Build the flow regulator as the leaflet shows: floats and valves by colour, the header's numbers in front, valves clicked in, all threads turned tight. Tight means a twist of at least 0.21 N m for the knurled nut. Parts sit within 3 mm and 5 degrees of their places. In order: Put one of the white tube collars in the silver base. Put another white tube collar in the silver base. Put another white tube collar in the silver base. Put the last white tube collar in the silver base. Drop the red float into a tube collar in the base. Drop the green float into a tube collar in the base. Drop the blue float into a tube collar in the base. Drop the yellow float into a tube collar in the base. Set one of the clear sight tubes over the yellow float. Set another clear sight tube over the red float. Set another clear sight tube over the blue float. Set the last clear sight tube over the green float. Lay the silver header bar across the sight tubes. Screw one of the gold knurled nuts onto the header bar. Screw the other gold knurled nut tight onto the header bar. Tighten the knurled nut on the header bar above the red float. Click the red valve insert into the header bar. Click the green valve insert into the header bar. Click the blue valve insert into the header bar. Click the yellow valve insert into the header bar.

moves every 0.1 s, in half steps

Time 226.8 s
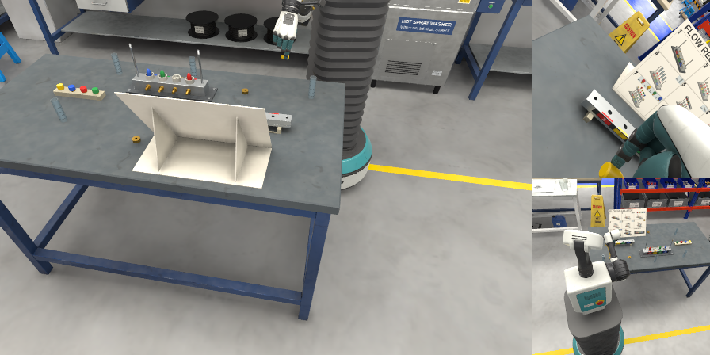C545 R516656559487599502488500401006t516531624i516558626m507545563r490542556l478542551e533652647

B490467520
B490468519
B491470518
B491472517
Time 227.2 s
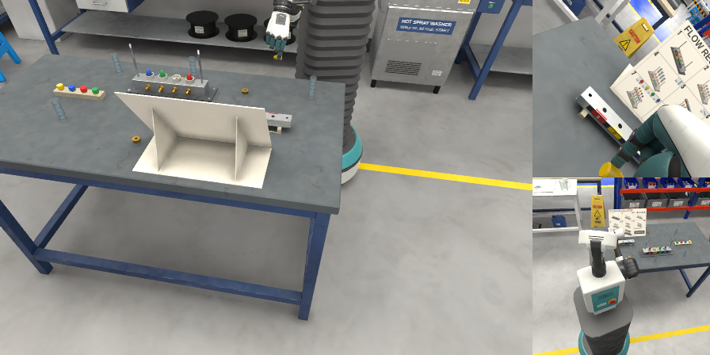C545 R509656559487599501494500400006t516531624i516558626m507545563r490542556l478542551e521652647

B492474516
B492476515
B493478514
B494480513
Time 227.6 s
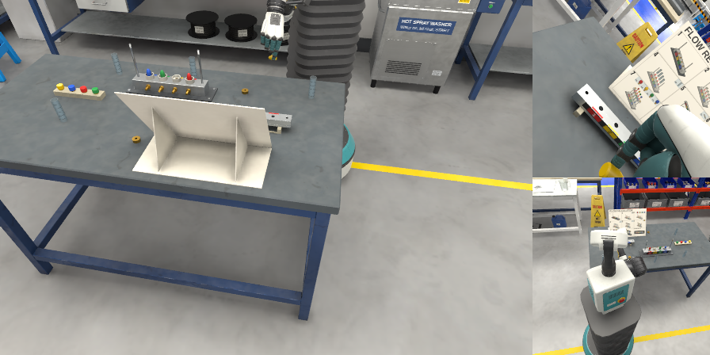C545 R505656558487599501499500400006t516531624i516558626m507545563r490542556l478542551e513652647

B494482511
B495484509
B496487508
B496489507
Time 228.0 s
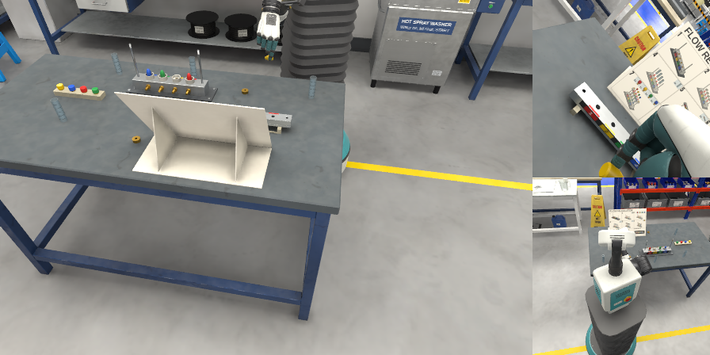C545 R502656557487599500501500400006t516531624i516558626m507545563r490542556l478542551e507652646

B497491506
B498493505
B498495503
hold
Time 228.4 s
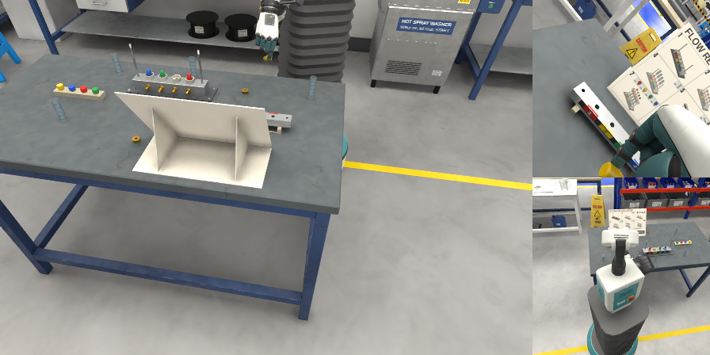C545 R501656557487599500503500400006t516531624i516558626m507545563r490542556l478542551e505652646

hold
hold
hold
hold
